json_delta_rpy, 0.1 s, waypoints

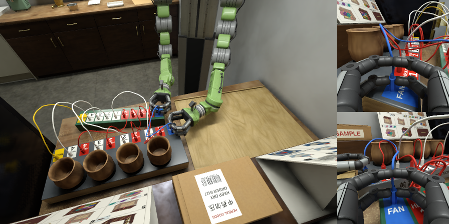R 684 -40 961, 99 14 0, 14 -99 1, 0, tips 18 -5 129, 18 6 130, -18 11 129, -18 -10 128. L 766 44 960, 76 -65 -6, -65 -76 -2, 0, tips 19 5 128, 18 -5 130, -18 -11 128, -18 10 128. Base. Camera 1165 185 1544, -63 -22 -75, -30 95 -4

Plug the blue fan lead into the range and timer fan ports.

{"right": {"position": {"x": 1.7, "y": -0.5, "z": 1.8}, "rotation": {"roll": -0.1, "pitch": 0.6, "yaw": -0.1}, "thumb": {"thumb_x": -0.2, "thumb_y": 22.5, "thumb_z": -19.0}, "index": {"index_x": 0.0, "index_y": -33.7, "index_z": -33.7}, "middle": {"middle_x": 0.0, "middle_y": -33.2, "middle_z": -29.0}, "ring": {"ring_x": 0.0, "ring_y": 31.6, "ring_z": -28.1}}, "left": {"position": {"x": 1.7, "y": -0.4, "z": 1.5}, "rotation": {"roll": -0.1, "pitch": 0.6, "yaw": -0.1}, "thumb": {"thumb_x": 0.0, "thumb_y": -21.6, "thumb_z": -18.1}, "index": {"index_x": 0.0, "index_y": 33.4, "index_z": -33.3}, "middle": {"middle_x": 0.0, "middle_y": 32.7, "middle_z": -28.8}, "ring": {"ring_x": 0.0, "ring_y": -31.8, "ring_z": -28.5}}, "base": {"forward": 0.2, "left": -0.5, "turn_left": 0.0}}
